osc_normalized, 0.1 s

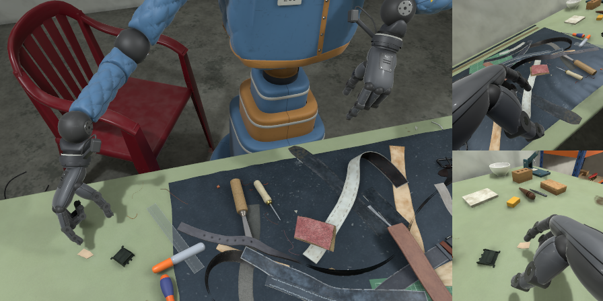R 559 -636 44, 45 38 -81, 54 -84 -9, 45, tips 17 5 124, 27 88 125, 6 44 75, -13 41 67. L 460 1 182, -12 -32 -94, -97 22 4, 45, tips 17 -5 124, 27 -88 125, 6 -44 75, -13 -40 67. Camera 1084 -437 813, -65 14 -75, 23 97 -2

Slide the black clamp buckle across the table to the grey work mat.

[0.019, 0.012, 0.000, 0.000, 0.000, 0.000, 0.15, -0.002, 0.027, 0.000, 0.001, -0.032, 0.000, 0.000, 0.000, 0.000, 0.000, 0.000, 0.000, 0.000, 0.000, 0.000, 0.000, 0.000, 0.000, 0.07, 0.000, 0.000, 0.000, 0.000, 0.000, 0.000, 0.000, 0.000, 0.000, 0.000, 0.000, 0.000]
